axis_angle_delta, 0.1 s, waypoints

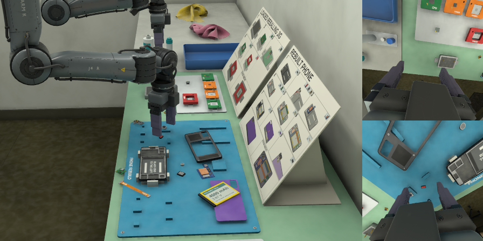R 343 -125 43, 0 0 -100, -50 -87 0, 73. L 330 335 146, 2 -2 -100, -4 -100 2, 94. Base. Camera 358 -1350 706, 3 88 -47, 100 -3 -1

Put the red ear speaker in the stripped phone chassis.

right position: 0.0 0.0 -1.5; rotation: 0.51 -0.86 -0.01 0.6; gripper: 2.3
left position: 0.0 0.0 0.0; rotation: -0.83 -0.48 0.28 0.3
base: 0.1 0.0 0.0
